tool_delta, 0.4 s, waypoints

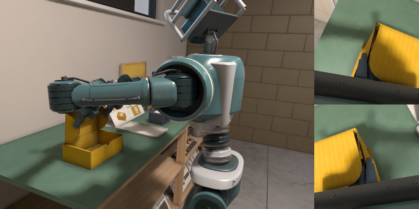R -237 345 1164, -49 82 30, 52 0 85, 2. L -324 345 984, -54 82 18, 31 -1 95, 2. Base. Camera 526, 1 24 97, 100 -5 0

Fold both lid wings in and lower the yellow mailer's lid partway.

R466501504503534504498 L465497506498533496498
